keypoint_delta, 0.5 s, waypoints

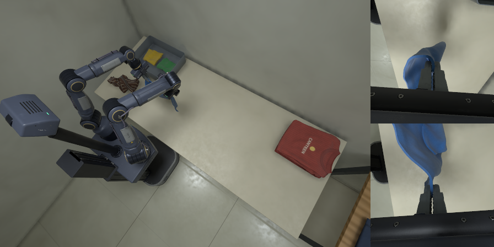R -211 966 512, -22 96 16, 59 0 81, 3. L -376 963 632, 21 96 -15, 59 0 81, 3. Base. Camera 1341, -12 94 31, 99 13 0

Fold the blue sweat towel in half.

R506494501496499494500499502 L501496498501502505497501497 B500500500
